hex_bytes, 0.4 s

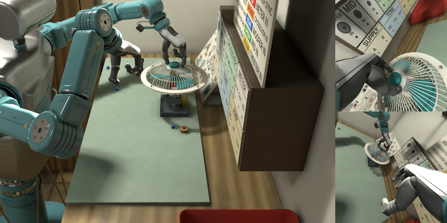R -109 526 980, 0 100 0, 71 0 71, 40, tips 15 9 115, 15 84 117, 6 44 74. L 34 655 1350, 3 100 -2, -87 3 49, 32, tips 15 -14 124, 15 -78 125, 6 -44 71. Base. Camera 1671, 0 54 84, 100 -1 0

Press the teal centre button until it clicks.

80080080080080080097480080080080080080080080080080981374378B80581BBF58087B780080C8428008007FF80D800800800
